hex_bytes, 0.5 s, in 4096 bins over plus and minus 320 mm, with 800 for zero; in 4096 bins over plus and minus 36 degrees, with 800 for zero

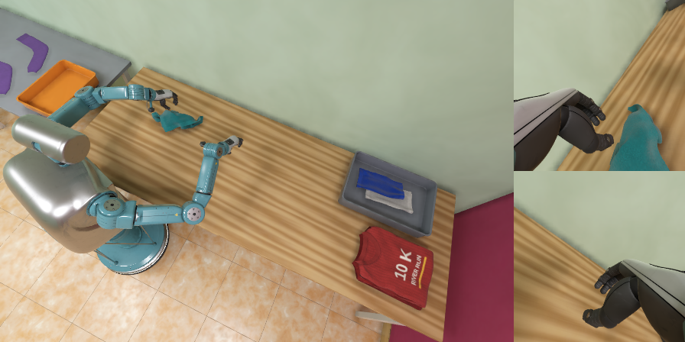R -29 1153 690, 14 98 16, 65 -21 73, 44, tips 15 18 124, 21 76 125, 4 76 125. L -374 1129 932, 13 99 11, -72 17 -67, 28, tips 15 -25 124, 21 -69 125, 4 -69 125. Base. Camera 1296, 7 90 44, 100 -8 0

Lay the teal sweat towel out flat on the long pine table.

8008008008008008008CA800800800800800800800800800800800800800800800B458008008008008008008008008008018D77D9
